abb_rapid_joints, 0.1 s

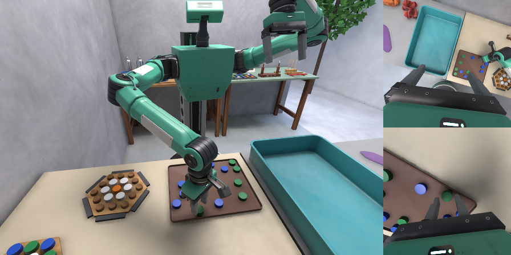R joints 92 31 -108 65 -81 75 1, 740 -261 820, 0 0 -100, 53 -85 0, 39. L joints 117 22 -81 87 93 -102 63, 620 59 1230, 39 1 -92, -4 -100 -3, 110. Torso joints 558. Base. Camera 1081 -391 1313, -83 26 -50, 30 95 -1
T_ROB_R: MoveAbsJ [91.7,30.8,-107.9,64.9,-81.2,75.3,1.0], vmax, fine, tool0;
T_ROB_R: g_MoveTo 39.0;
T_ROB_L: MoveAbsJ [116.9,21.6,-80.5,86.5,92.8,-101.7,62.9], vmax, fine, tool0;
T_ROB_L: g_MoveTo 110.0;
Set_torso [557.6];
Set_base [0.0,0.0,0.0];

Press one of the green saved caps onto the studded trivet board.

T_ROB_R: MoveAbsJ [90.9,30.6,-108.0,64.7,-81.6,74.5,1.0], vmax, fine, tool0;
Set_base [-0.1,-0.1,0.0];
